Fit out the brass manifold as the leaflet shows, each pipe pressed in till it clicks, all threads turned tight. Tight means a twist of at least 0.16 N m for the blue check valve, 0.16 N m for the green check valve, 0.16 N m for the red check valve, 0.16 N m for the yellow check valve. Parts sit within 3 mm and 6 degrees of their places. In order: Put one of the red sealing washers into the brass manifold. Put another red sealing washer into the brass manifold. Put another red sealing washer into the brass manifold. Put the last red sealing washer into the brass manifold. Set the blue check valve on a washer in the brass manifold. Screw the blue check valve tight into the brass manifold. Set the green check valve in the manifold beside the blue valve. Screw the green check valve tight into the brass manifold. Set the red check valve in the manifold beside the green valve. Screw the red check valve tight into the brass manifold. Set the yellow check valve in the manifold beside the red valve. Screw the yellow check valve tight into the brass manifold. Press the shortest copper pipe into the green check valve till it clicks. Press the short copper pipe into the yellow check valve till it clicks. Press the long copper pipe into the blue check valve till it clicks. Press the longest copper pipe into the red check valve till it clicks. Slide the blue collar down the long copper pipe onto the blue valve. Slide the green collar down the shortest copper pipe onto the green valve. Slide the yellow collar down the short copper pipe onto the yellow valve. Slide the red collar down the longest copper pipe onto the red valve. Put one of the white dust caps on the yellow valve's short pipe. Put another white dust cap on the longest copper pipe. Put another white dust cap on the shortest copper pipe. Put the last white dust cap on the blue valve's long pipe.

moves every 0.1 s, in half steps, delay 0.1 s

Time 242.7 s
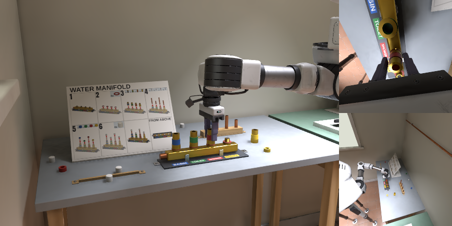C514 R535604546500600499445500583040e531530457

R500500500501386498500
R500498500500386500500
R500500500500388500500
R500500500500388500500e500500500
R500500500500386500500
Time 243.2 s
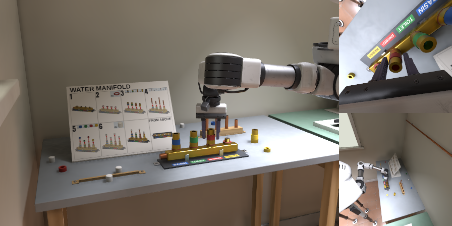C514 R536604546500600500400500505040e531529457

R500500500500386500500
R500500500500388500500
R500500500500388500500
R500500500500386500500
R500500500500386500500e500498500
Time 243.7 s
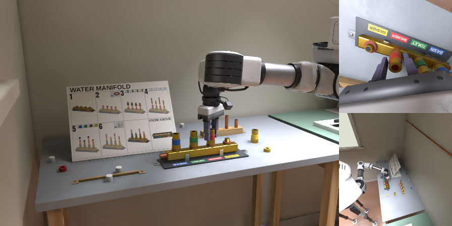C514 R535604546500600500453500412040e531527457

R500500500500388500500
R500500500500388500500
R500500500500386500500
R500500500500386500500
R500500500500394500500
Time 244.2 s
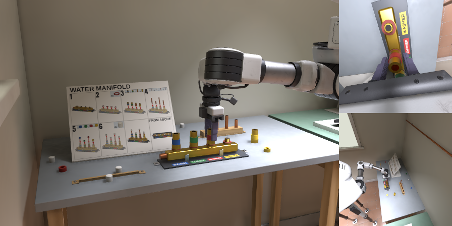C514 R535604546500600500543500410040e531526457

R500500500500434500500
R500500500501474498500
hold
R500500500500500500500
hold
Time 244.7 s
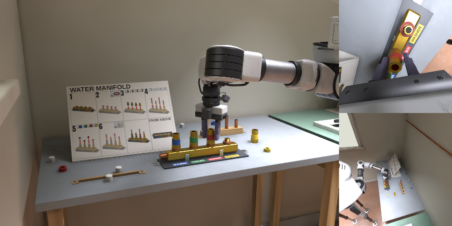C514 R535604546500600500582500443040e532525458

R502500501500502500460
hold
hold
hold
R500500500
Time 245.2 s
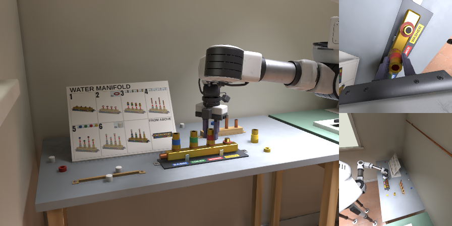C514 R535604546500600500581500442030e532525458

hold
R500500500500506500500
R500500500500542500500e499510497
R500500500500582500500
R500500500500602500500
R500500500500606500500
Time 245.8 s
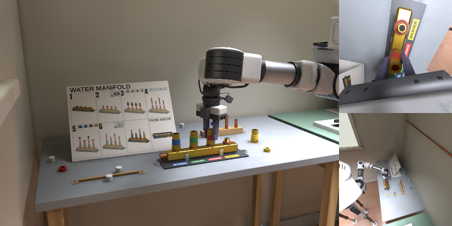C514 R535604546500600500553500415030e531526457

R500500500499606502500
R500500500499606502500
R500500500500606500500
R500500500500606500500
R500500500500606500500
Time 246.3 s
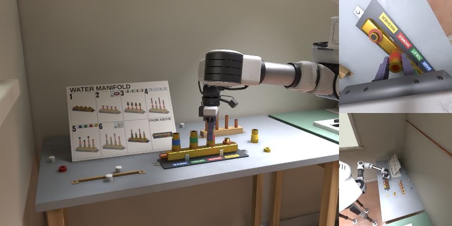C514 R535604546500600500460500408030e531528457

R500500500500606500500
R500500500502606501500
R500500500502606501500e500512496
R500500500500606500500
R500500500500606500500
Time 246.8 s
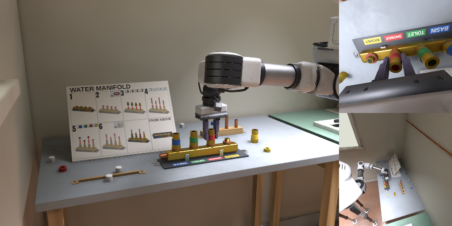C514 R535604546500600500402500481030e531530457

R500500500502606501500
R500500500500606500500
R500500500500606500500
R500500500502604501500
R500500500502604501500
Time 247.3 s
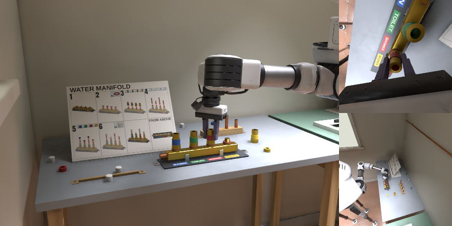C514 R535605546500600500422500563030e531530457

R500500500500606500500
R500500500500608500500
R502500501502608501500
R500500500501608503500
R500500500501602503500e500506500
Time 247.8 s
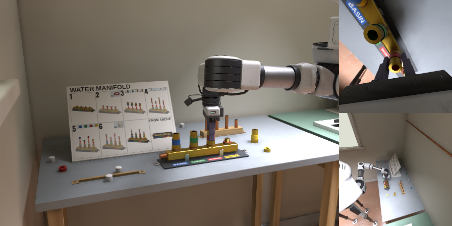C514 R535605546500600500516500599030e531531457

R500500500500566500500
hold
R500500500500506500500
R500500500
R500500500500504500500
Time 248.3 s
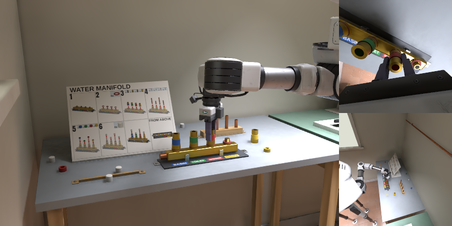C514 R535605546500600500552500586030e531532457

R500500500500522500500
R500500500500538500500
R500500500500532500500
hold
hold
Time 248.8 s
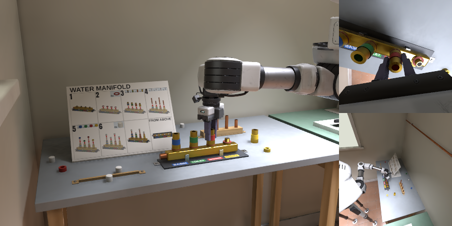C514 R535605546500600499567500574030e531532457

hold
R500500500500502500520
hold
hold
hold
hold
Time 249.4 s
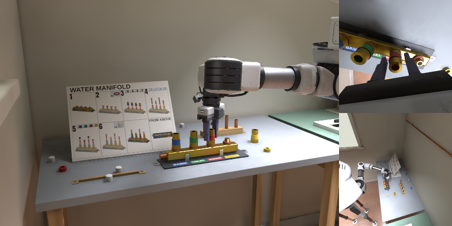C514 R535605546500600500567500574050e531532457

hold
R500486500
R500460500
R508438506
R525428517500504500500
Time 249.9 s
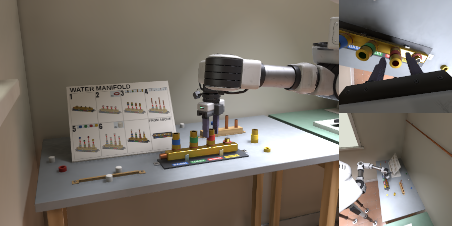C514 R536597546500600500567500574050e531528457

R545444534500510500500
R566476552500516500500
R577504560500520500500
R583518562500522500500
R583522562500522500500
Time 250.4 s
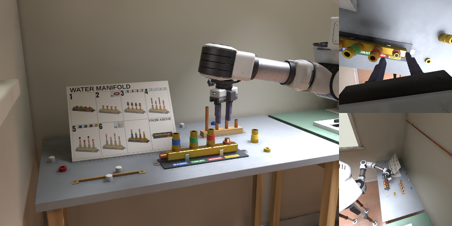C514 R553592559500600500578500563050e528524473

R581522562501524498500
R581522562501524498500
R580520563500522500500
R580520563500522500500
R581522562500522500500
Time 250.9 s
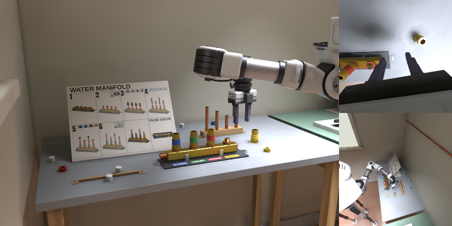C514 R572597574500600499588501547050e528526494

R573520555503520499500
R559514543503516499500e515522566
R536508527500510500500e510514541
R516504513
hold
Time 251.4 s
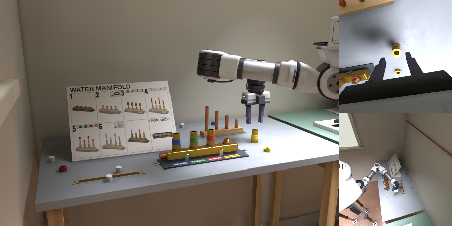C514 R587601586500600499594500534050e532530515

hold
hold
hold
R501520498
R504542497
R504548497
